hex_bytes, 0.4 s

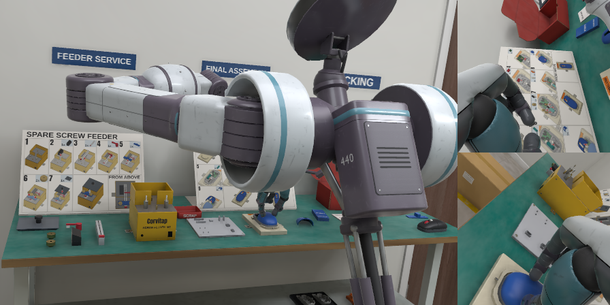R 186 497 1565, -6 98 19, -94 1 -33, 10, tips 21 37 152, 24 80 154, 9 54 86. L -7 288 1648, -26 91 33, -76 2 -65, 3, tips 24 -42 133, 26 -75 135, 9 -54 92. Base. Camera 563, 2 19 98, 100 -9 0

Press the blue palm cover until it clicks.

7EA805792800800800F7F7FD7E18097F981880980180282A800800800800800800F95800800800800800800800800800800800800
